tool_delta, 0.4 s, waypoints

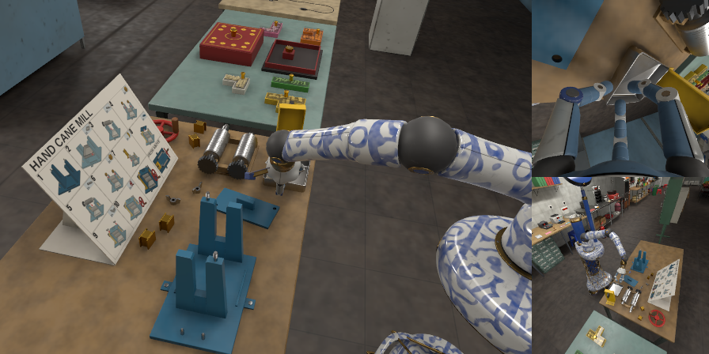R 111 746 878, 12 83 55, 17 -56 81, 26, tips 0 -21 147, 18 10 146, -18 10 146. Base. Camera 807, 5 65 76, 100 -8 0

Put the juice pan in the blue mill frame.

R499500538500500500501t500500500i500500500m500500500 B500500500
